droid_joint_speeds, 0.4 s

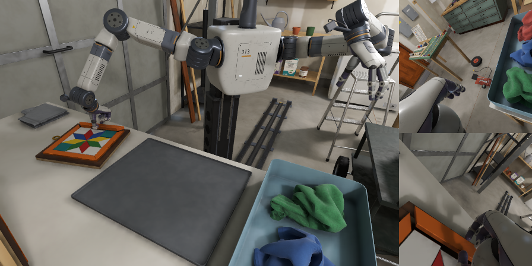R joints 58 126 -120 89 104 -71 165, -103 -655 35, -1 -3 -100, -84 54 -1, 11, tips 18 29 107, 18 63 108, 7 45 64, -11 43 56, -22 41 51. L joints 102 38 -73 112 72 -98 70, 525 113 359, 0 0 -100, -100 0 0, 96, tips 15 12 123, 21 -106 124, 4 -106 125, -13 -107 122, -28 -104 102. Torso joints 686. Base. Camera 986 -602 608, -79 34 -52, 38 93 3

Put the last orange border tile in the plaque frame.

[0.00, -0.05, 0.00, -0.03, 0.01, -0.01, 0.02, 1.00, 0.000, 0.000, 0.000, 0.000, 0.000, 0.000, 0.000, 0.000, 0.000, 0.000, 0.000, 0.000, 0.000, 0.000, 0.000, 0.00, 0.00, 0.00, 0.00, 0.00, 0.00, 0.00, 0.00, 0.000, 0.000, 0.000, 0.000, 0.000, 0.000, 0.000, 0.000, 0.000, 0.000, 0.000, 0.000, 0.000, 0.000, 0.000, 0.000, 0.000, 0.000, 0.000]
